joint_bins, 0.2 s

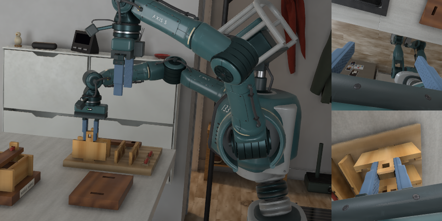R joints 110 25 -123 60 -62 80 -63, 597 -228 1019, 0 -1 -100, 100 0 0, 26. L joints -12 138 38 82 137 -109 22, 378 335 1313, 0 0 -100, 0 -100 0, 110. Torso joints 404. Base. Camera 124 1651 1545, 11 -97 -21, -99 -12 7

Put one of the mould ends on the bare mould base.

133 126 131 128 130 134 130 0 128 128 128 128 128 128 128 255 128 128 128 128
